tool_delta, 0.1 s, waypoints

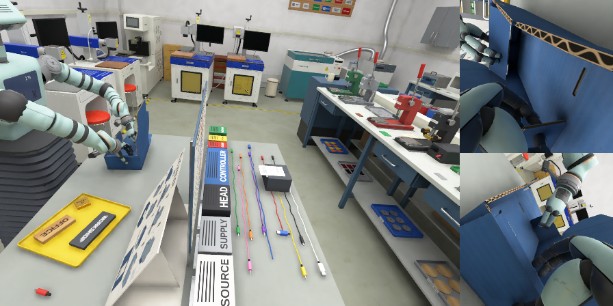R -407 632 941, 33 92 20, -9 -18 98, 47, tips 12 11 105, 18 72 105, 3 69 105. L -422 662 1149, 57 81 14, -24 0 97, 0, tips 12 -28 90, 17 -39 89, 5 -40 53. Base. Camera 1538, 5 51 86, 99 -11 0

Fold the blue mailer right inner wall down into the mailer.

R503498511517499500499t500500500i500498501m500499500 L504500506500501500501t505481489i502511492m500502501 B500500500
